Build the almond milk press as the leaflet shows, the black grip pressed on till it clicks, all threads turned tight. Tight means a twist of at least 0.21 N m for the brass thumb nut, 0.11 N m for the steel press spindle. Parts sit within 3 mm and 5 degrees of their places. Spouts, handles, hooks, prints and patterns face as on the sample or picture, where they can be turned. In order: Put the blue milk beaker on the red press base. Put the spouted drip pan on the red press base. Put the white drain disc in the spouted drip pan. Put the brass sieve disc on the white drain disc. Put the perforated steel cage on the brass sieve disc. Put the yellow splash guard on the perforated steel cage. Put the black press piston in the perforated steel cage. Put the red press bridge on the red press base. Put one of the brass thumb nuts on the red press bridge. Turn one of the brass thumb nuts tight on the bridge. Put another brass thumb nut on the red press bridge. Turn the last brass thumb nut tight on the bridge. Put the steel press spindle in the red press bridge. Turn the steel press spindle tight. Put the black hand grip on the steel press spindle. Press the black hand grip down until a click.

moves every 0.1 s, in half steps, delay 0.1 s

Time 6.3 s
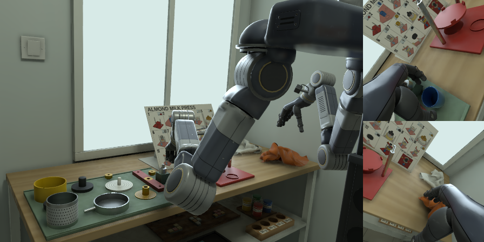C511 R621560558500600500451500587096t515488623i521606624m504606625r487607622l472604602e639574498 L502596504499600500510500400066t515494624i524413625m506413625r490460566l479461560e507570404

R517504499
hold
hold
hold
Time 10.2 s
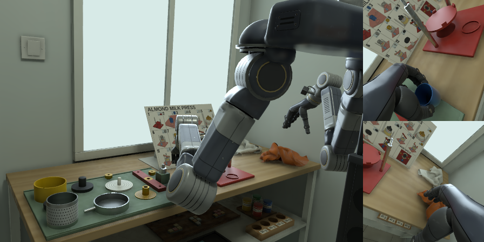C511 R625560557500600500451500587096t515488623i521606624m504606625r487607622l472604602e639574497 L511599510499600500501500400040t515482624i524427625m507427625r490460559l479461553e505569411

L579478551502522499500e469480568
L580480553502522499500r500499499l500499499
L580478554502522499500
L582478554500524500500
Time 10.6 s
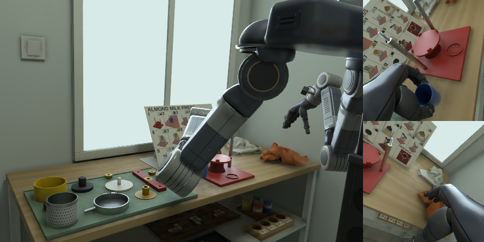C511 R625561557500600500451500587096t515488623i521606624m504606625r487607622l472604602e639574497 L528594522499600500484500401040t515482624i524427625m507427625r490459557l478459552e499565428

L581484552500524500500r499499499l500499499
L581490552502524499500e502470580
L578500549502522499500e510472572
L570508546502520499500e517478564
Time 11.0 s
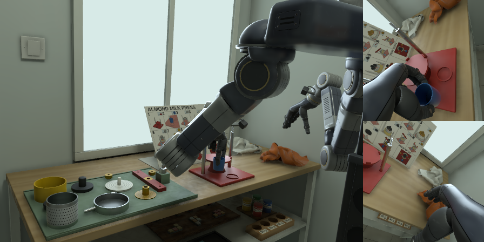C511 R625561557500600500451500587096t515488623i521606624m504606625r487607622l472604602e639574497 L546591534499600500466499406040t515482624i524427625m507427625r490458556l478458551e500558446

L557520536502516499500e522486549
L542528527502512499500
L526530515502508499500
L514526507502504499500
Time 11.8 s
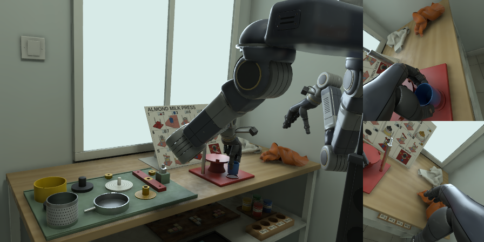C511 R625561557500600500451500587096t515488623i521606624m504606625r487607622l472604602e639574497 L558599543500600500455500411040t515482624i524427625m507427625r490458556l478458551e505557454

hold
hold
hold
L498498496
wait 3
L499508498
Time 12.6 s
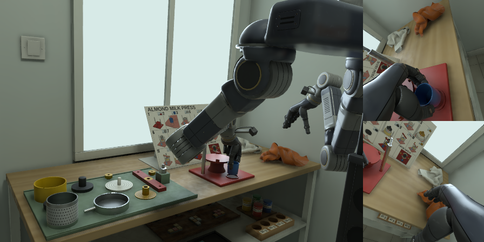C511 R625561557500600500451500587096t515488623i521606624m504606625r487607622l472604602e639574497 L558599543500600500455500411040t515482624i524427625m507427625r490458556l478458551e505557454

L498516496
L500518496
L498516496
L499508498
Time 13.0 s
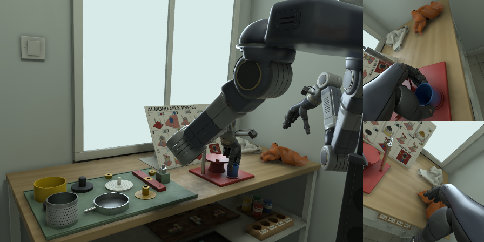C511 R625561557500600500451500587096t515488623i521606624m504606625r487607622l472604602e639574497 L558603542500600500455500411040t515482624i524427625m507427625r490458556l478458551e506558453

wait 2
Lt501493499i500504499m500504499
Lt500499500i500501500m500501500
Lt500501500i500498500m500498500
Lt500502500i500497500m500497500
Lt500503500i500496500m500496500
Lt500507500i500491500m500491500r500501502l500501501
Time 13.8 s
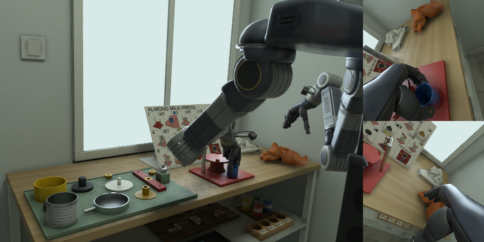C511 R625561557500600500451500587096t515488623i521606624m504606625r487607622l472604602e639574497 L558603543500600500455500411045t515485624i524425625m507425625r490458556l478458551e506558453

Lt500506500i500492500m500491500r501503503l501503503
Lm500494500r500501506l500501504
Lt500501500r500501504l501501503
Lr500500503l500499504
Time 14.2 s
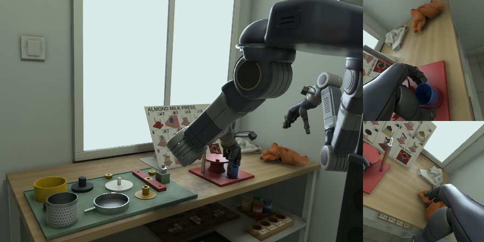C511 R625561557500600500451500587096t515488623i521606624m504606625r487607622l472604602e639574497 L558603543500600500455500411060t515491624i524416625m507416626r490460561l478460554e506558453

Lr500500502l501501504
Lr500500502l501501504
Lr500500502
Lr500500502l500500501
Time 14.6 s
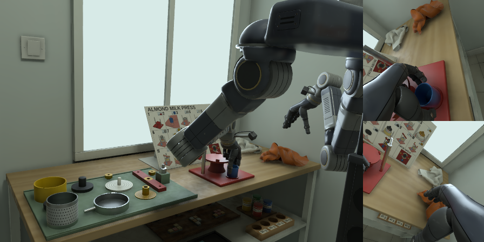C511 R625561557500600500451500587096t515488623i521606624m504606625r487607622l472604602e639574497 L558603543500600500455500411060t515491624i524416625m507416626r490460564l479461559e506558453

Lr500500502
L501496497
L501490497
L499480498
L499472498
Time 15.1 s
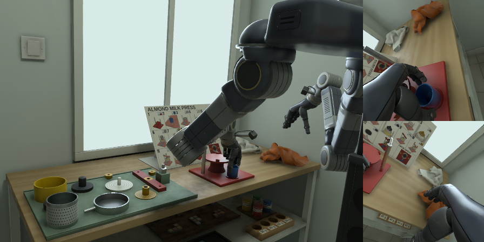C511 R625561557500600500451500587096t515488623i521606624m504606625r487607622l472604602e639574497 L558601542500600501455500411060t515491624i524416625m507416626r490460566l479461560e505558453

L499466498
L499472498
L499486498
hold
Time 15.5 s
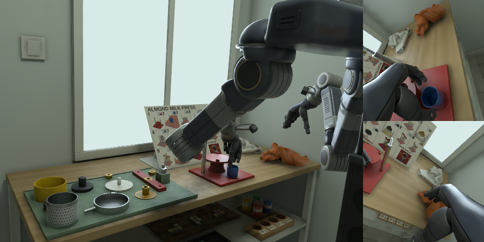C511 R625561557500600500451500587096t515488623i521606624m504606625r487607622l472604602e639574497 L558596543500600500455500411060t515491624i524416625m507416626r490460566l479461559e504557454

L501498497
hold
L492496492t500491500i500508500m500509500
L479492483t500488500i500512500m500512500
L463490470t500488500i500512500m500513500e476502469
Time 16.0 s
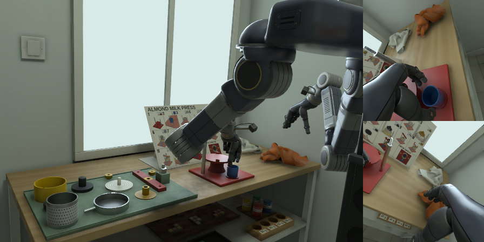C511 R625561558500600500451500587096t515488623i521606624m504606625r487607622l472604602e639574497 L556595541500600501455500411046t515484624i524423626m507423626r490460566l479461560e503557452

L445492459t500490500i500506500m500506500
L429494448499502498500t500498500i500506500m500506500
L419498439t500497500i500504500
L413502435t500499500i500502500m500502500
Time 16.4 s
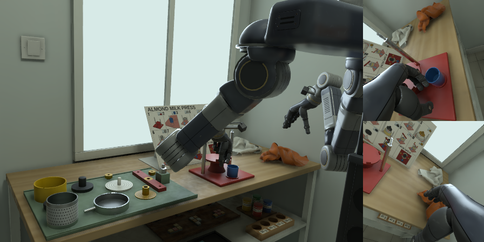C511 R625561557500600500451500587096t515488623i521606624m504606625r487607622l472604602e639574497 L541594530501600501454501411030t515477624i524432626m507432626r490460566l479461560e498560438

L413502435t501493499i499503499m499503499r500499499l500500499e483510420
L413502435t500498500i500501500m500501500r500499500l501500500e484504424
L413502435i500499500m500499500r500500501e491504425
L413502435i500499500m500499500r500500501l500500501e497502429
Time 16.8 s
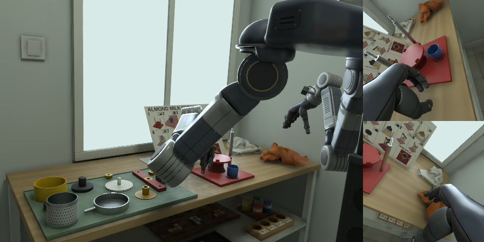C511 R625561557500600500451500587096t515488623i521606624m504606625r487607622l472604602e639574497 L522595516501600501454501411025t515473624i524433625m506433625r490460566l479461559e495562420

L411502436e500498435
L413502435e500496439
L413502435e500494445
L411502436e500492450
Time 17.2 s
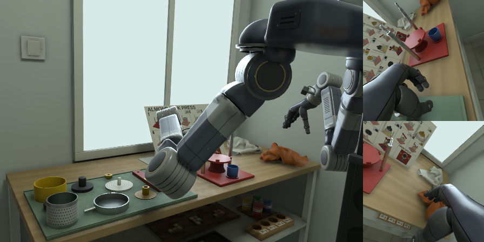C511 R625561557500600500451500587096t515488623i521606624m504606625r487607622l472604602e639574497 L503595502501600501454501411026t515474624i523433625m506433625r490460566l478461560e496562406

L411502436e499490457
L413502435e497488462
L413502435e494484466
L413502435e492482471
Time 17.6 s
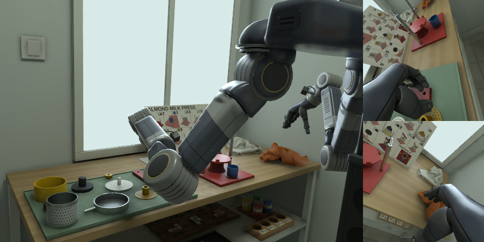C511 R625561557500600500451500587096t515488623i521606624m504606625r487607622l472604602e639574497 L483596488501600501454501411026t515474624i523433625m506433625r490460566l478461560e496560396

L413500435e490480476
L414500437e488478481
L414502437e485476485
L420506441e483478490
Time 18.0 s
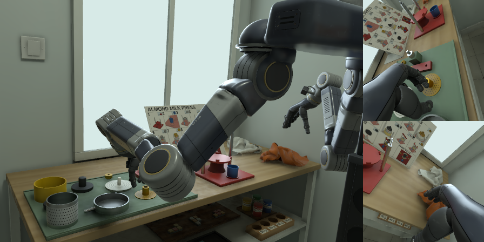C511 R625560557500600500451500587096t515488623i521606624m504606625r487607622l472604602e639574497 L463597474501600500454501411026t515474624i523433625m506433625r490460566l478461560e493555391

L429508448e482480495
L445512459
L463516470499500503500
L481514482
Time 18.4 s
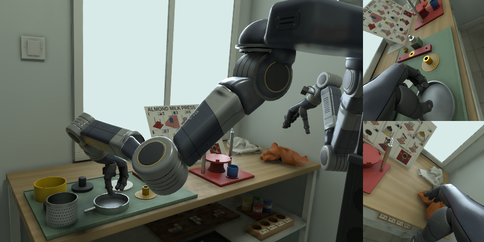C511 R624560557500600500451500587096t515488623i521606624m504606625r487607622l472604602e639574497 L451600464500600500454500411026t515474624i523433625m506433625r490460566l478461560e491552391

L493506494
L500500500
hold
hold
hold
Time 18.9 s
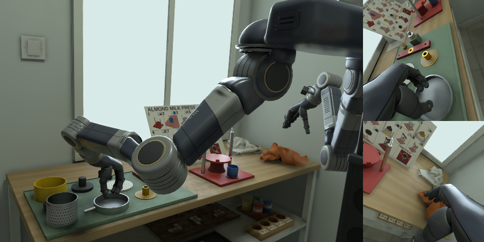C511 R625560557500600500451500587096t515488623i521606624m504606625r487607622l472604602e639574497 L449601464500600500454500411026t515474624i523433625m506433625r490460566l478461560e491552391

hold
L504498500
hold
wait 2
L511504521
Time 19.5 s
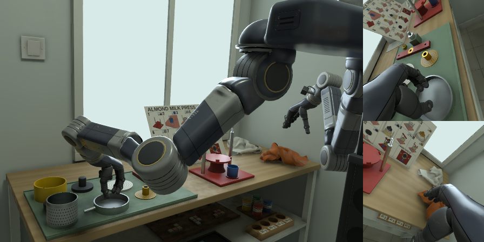C511 R625560557500600500451500587096t515488623i521606624m504606625r487607622l472604602e639574497 L450601464500600500454500411026t515474624i523433625m506433625r490460566l478461560e491552391

L524510544
L528516553
L526522550
L518526531
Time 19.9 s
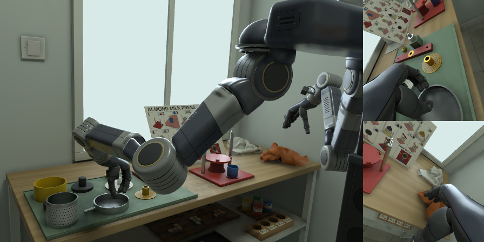C511 R625561557500600500451500587096t515488623i521606624m504606625r487607622l472604602e639574497 L455604474500600500454500411026t515474624i523433625m506433625r490460566l478461560e491554396

L509524511e500504509
L503512501
hold
hold
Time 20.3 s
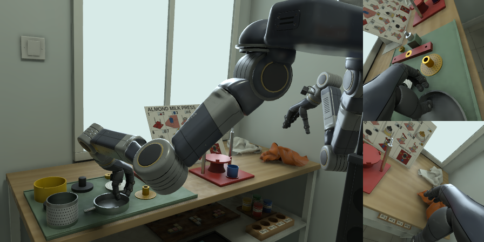C511 R625560557500600500451500587096t515488623i521606624m504606625r487607622l472604602e639574497 L455608476500600500454500411026t515474624i523433625m506433625r490460566l478461560e491555397

L502500499
Lt500495500i500503500m500504500
L502498499i500504500m500505500
Lt500495500i500504500m500505500
Lt500495500i500504500m500505500
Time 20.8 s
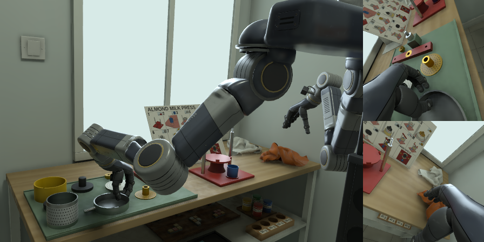C511 R625560557500600500451500587096t515488623i521606624m504606625r487607622l472604602e639574497 L456608476500600500454500411018t515470624i524436625m506437625r490460566l478461560e491555397

Lt500496500i500504500m500505500
Lt500496500i500504500m500505500
Lt500495500i500504500m500505500
Lt500495500i500504500m500505500
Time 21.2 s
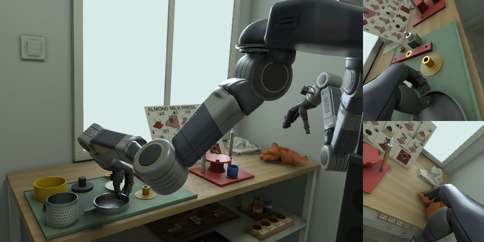C511 R625560557500600500451500587096t515488623i521606624m504606625r487607622l472604602e639574497 L456608476500600500454500411008t515465625i524441625m506443625r490460566l478461560e491555397

Lt500495500i500504500m500505500
Lt500495500i500505500m500504500
Lt500500499i500505500m500500499
Lt500496499i500501500m500502499
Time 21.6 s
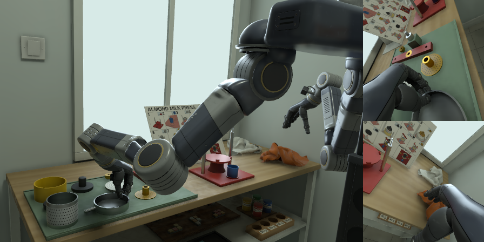C511 R625560557500600500451500587096t515488623i521606624m504606625r487607622l472604602e639574497 L456608476500600500454500411000t515461625i524446626m506447626r490460566l478461560e491555397

Lt502476490i498509496m499511494r500500498l501500498
Lt505458476i495518490m498520488r500500497l501500497
Lt509449463i494525485m497526482r500500497
Li493524486r500500497l501500497
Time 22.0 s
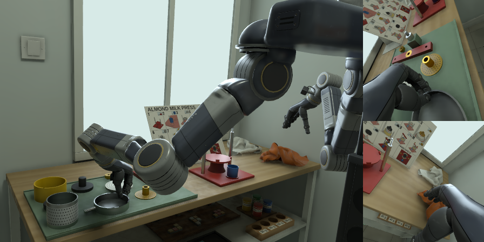C511 R624560557500600500451500587096t515488623i521606624m504606625r487607622l472604602e639574497 L456608476500600500454500411000t516459624i525447625m506448625r490460564l479461558e491555397

Lt508451464r500500497
Li494524486r500500497l500500498
L503494501r500500497l500500498
L508484508500496500500
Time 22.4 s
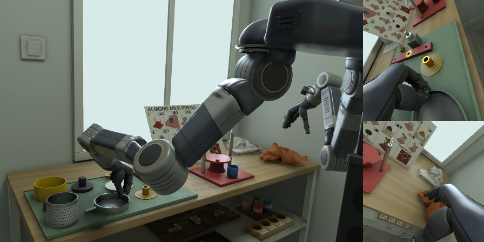C511 R625560557500600500451500587096t515488623i521606624m504606625r487607622l472604602e639574497 L456608476500600500454500411000t516458624i523447625m506448625r490460560l479461555e491555397

L516472517500492500500r500499497l500499498
L529462531500484500500
L541452543500478500500
L553446557500472500500r499499499l500499499
